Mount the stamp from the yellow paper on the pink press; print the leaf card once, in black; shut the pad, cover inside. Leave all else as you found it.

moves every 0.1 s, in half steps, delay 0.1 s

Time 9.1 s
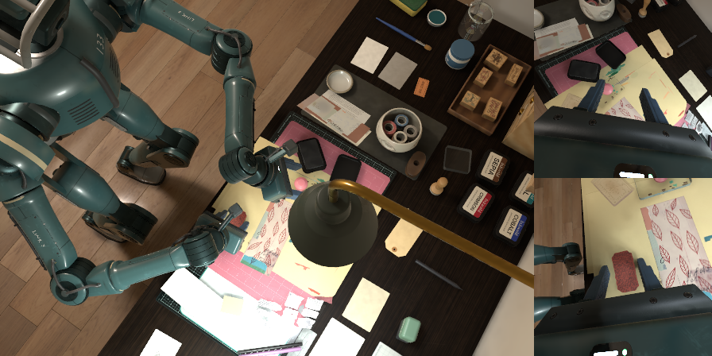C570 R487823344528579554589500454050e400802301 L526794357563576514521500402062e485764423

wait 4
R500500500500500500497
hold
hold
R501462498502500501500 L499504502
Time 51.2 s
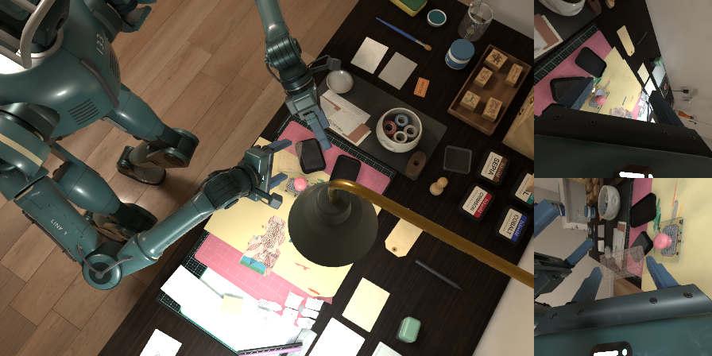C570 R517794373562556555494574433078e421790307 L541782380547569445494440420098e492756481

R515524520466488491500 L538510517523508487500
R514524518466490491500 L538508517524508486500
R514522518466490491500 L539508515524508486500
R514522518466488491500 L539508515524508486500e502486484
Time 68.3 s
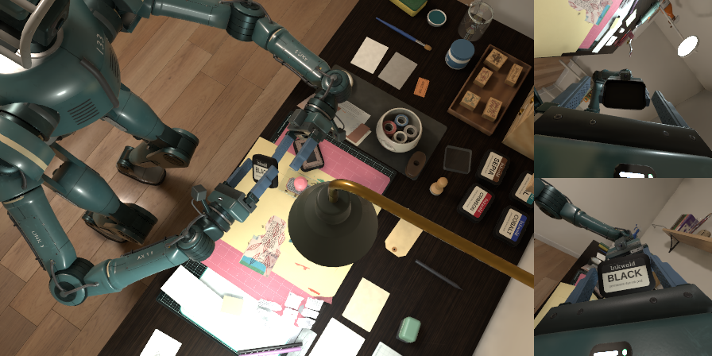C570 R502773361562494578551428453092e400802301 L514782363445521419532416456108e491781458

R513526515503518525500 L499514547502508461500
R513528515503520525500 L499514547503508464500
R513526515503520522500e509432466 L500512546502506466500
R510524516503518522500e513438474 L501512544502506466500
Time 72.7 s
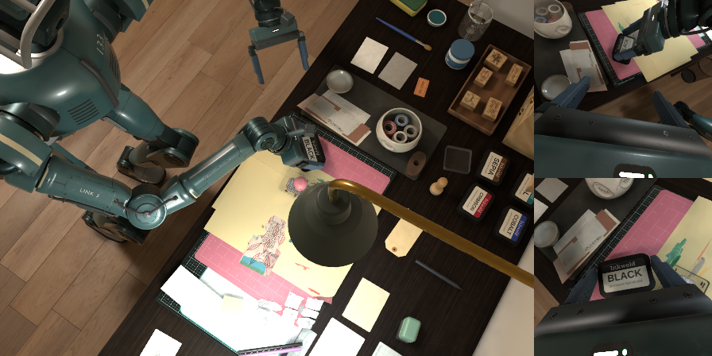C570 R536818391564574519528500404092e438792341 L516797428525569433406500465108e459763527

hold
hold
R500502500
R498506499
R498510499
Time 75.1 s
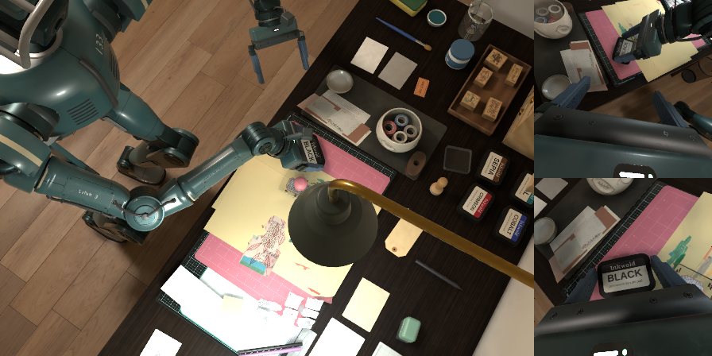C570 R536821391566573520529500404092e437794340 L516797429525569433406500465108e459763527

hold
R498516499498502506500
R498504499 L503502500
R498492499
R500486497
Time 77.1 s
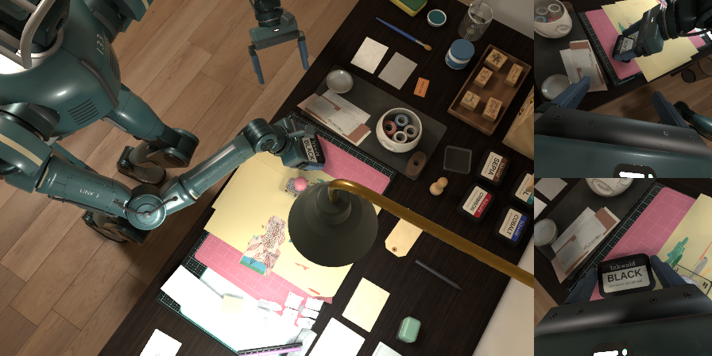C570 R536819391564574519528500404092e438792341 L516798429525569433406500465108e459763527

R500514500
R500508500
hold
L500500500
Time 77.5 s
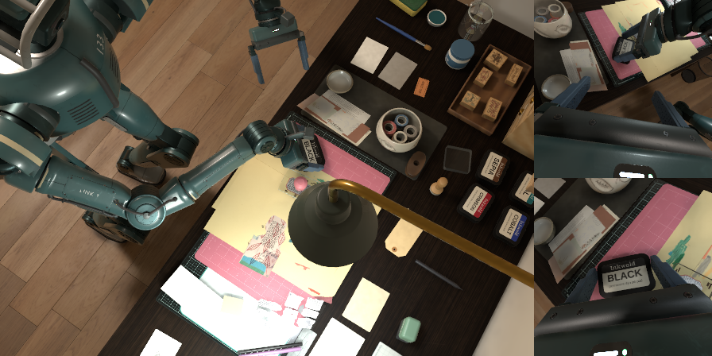C570 R536821391564574519528500404092e438793341 L516798429525569433406500465108e459763527

hold
hold
R498504499499500502518
hold
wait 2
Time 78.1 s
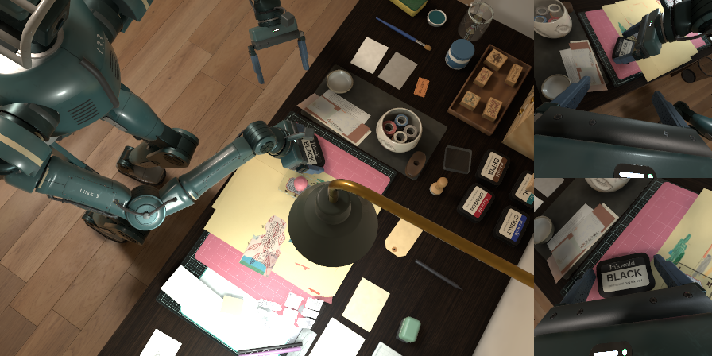C570 R536822390564574519528500404107e437793341 L516798429525569433406500465108e459763527

hold
hold
R499482502
R496448499
R482422494
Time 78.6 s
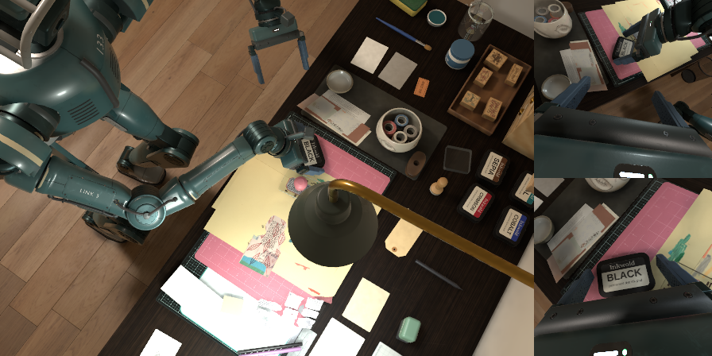C570 R536821391564575519528500404110e438793340 L516798429525569433406500465108e459763527

R460414486
R442416483
R432420480e486494456
R434432481
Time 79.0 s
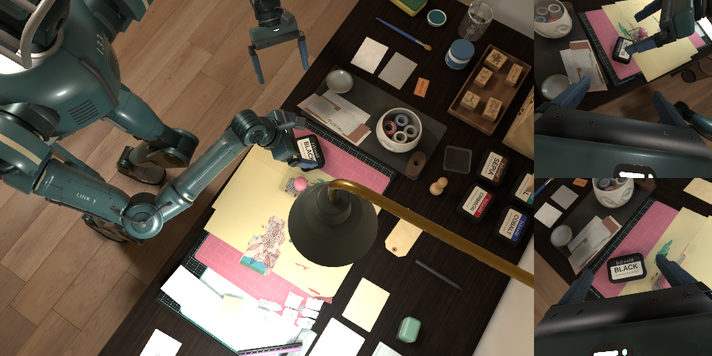C570 R528803388564574519528500404110e438789333 L516798429525569433406500465108e459763527

R444442484
R460460489
R481482495
hold
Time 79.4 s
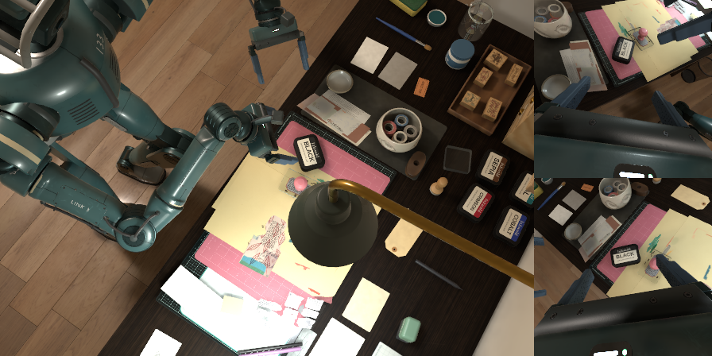C570 R516791385564574519528500404110e435787327 L516798429525569433406500465108e459763527

hold
hold
hold
hold
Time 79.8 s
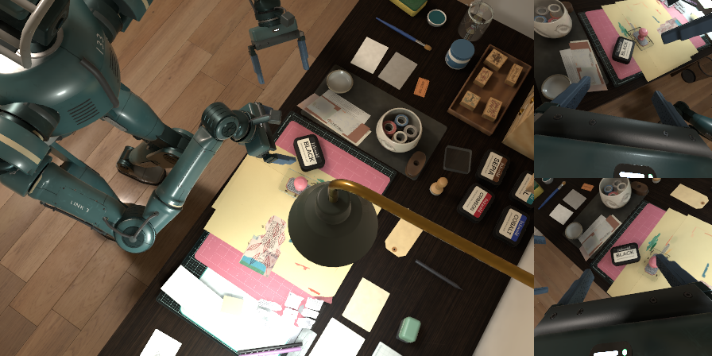C570 R516791384564575519528500404110e435787326 L516798429525569433406500465108e459763527

hold
hold
hold
hold
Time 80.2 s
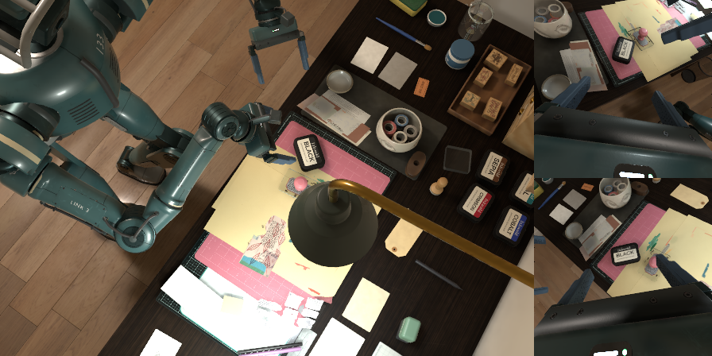C570 R516791384564575519528500404110e435787326 L516798429525569433406500465108e459763527

hold
hold
hold
hold
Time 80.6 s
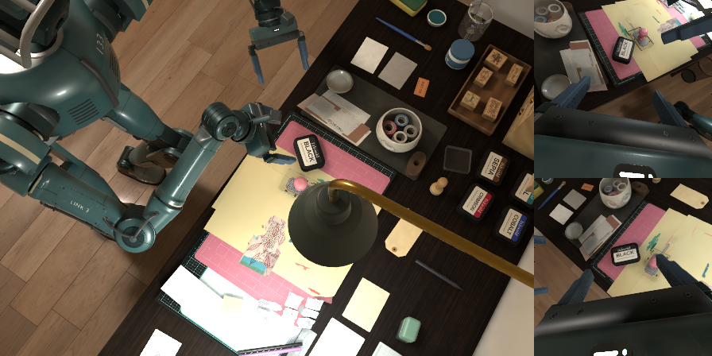C570 R516791384564575519528500404110e435787326 L516798429525569433406500465108e459763527

done
